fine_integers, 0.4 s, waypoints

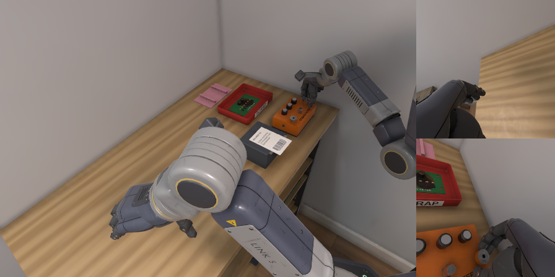R 282 -518 75, -1 0 -100, 34 -94 -1, 27, tips 15 25 125, 24 66 125, 6 67 125, -10 43 56, -22 42 51. L 553 154 277, 0 0 -100, -100 0 0, 96, tips 15 12 123, 21 -106 124, 4 -106 125, -13 -107 122, -28 -104 102. Base. Camera 377 324 697, 25 -66 -71, -96 -27 -9
28212,-51814,7486,-30878,-5434,142,2662,1517,2519,12498,2420,6642,12549,618,6722,12540,-980,4313,5576,-2174,4178,5123,55275,15419,27680,22208,-22208,-21,9600,1503,1197,12309,2111,-10565,12424,401,-10619,12530,-1256,-10691,12154,-2816,-10436,10223,0,0,0

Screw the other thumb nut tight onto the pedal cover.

28154,-51923,7450,-27031,-15961,96,2625,1525,2565,12497,2416,6646,12547,613,6649,12539,-968,4083,6181,-2068,3861,5533,55323,15415,27654,22209,-22208,-19,9600,1501,1197,12309,2112,-10565,12424,401,-10619,12530,-1257,-10691,12154,-2817,-10436,10223,1,-4,-3
